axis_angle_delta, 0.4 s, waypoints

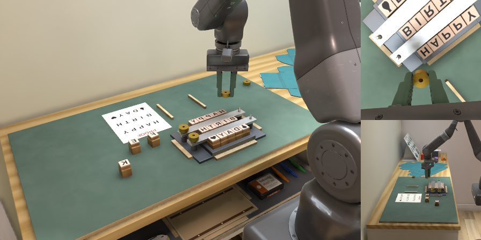R 527 -104 99, 0 0 -100, 56 83 0, 24. Base. Camera -143 423 528, 74 -42 -52, -51 -86 -3

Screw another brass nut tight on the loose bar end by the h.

position: -4.2 -1.8 -1.2; rotation: -0.01 0.02 1.00 14.1; gripper: 0.0
base: 0.0 0.0 0.0
